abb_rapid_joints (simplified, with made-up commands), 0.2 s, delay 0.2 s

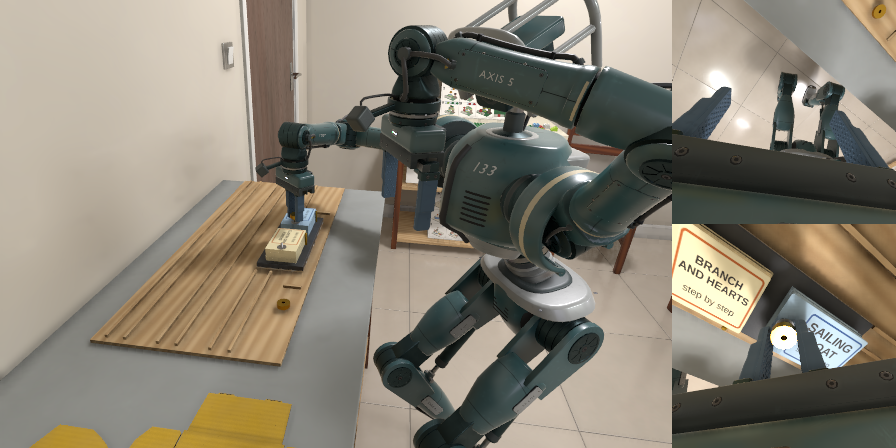R joints 83 60 -74 110 -90 101 -153, 429 -274 81, 0 1 -100, 38 -93 0, 26. L joints -26 135 60 104 135 -100 51, 357 215 309, 0 0 -100, 0 -100 0, 110. Torso joints 252. Base. Camera 619 758 560, -25 -87 -43, -96 27 2
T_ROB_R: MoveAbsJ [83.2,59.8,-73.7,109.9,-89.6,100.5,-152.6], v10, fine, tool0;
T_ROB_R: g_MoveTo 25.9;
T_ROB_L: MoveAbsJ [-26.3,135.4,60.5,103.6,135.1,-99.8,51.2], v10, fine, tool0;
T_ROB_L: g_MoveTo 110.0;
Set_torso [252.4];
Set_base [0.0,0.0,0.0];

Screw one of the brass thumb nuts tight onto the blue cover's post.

T_ROB_R: MoveAbsJ [82.5,59.8,-74.0,109.9,-90.2,99.9,-152.7], v20, fine, tool0;
T_ROB_R: g_MoveTo 0.0;
